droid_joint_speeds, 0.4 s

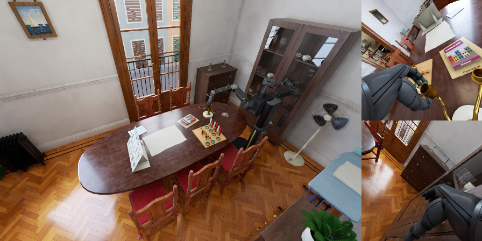R joints 59 134 -67 90 -43 62 133, 216 -645 343, 0 0 -100, 100 0 0, 81, tips 13 -10 103, 18 89 104, 3 90 105, -11 90 102, -24 88 86. L joints 112 -11 124 81 -163 -56 84, 485 489 231, -5 3 -100, 49 -87 -5, 38, tips 12 -14 104, 20 -65 105, 5 -65 105, -8 -34 53, -18 -32 48. Torso joints 704. Base. Camera -796 1778 1497, 63 -41 -66, -52 -85 3

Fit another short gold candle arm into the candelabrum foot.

[0.00, 0.00, 0.00, 0.00, 0.00, 0.00, 0.00, 0.00, 0.000, 0.000, 0.000, 0.000, 0.000, 0.000, 0.000, 0.000, 0.000, 0.000, 0.000, 0.000, 0.000, 0.000, 0.000, 0.10, -0.01, -0.06, -0.03, -0.02, -0.11, -0.07, 0.53, 0.000, 0.000, 0.000, 0.000, 0.000, 0.000, 0.000, 0.000, 0.000, 0.000, 0.000, 0.000, 0.000, 0.000, 0.000, 0.000, 0.000, 0.000, 0.000]
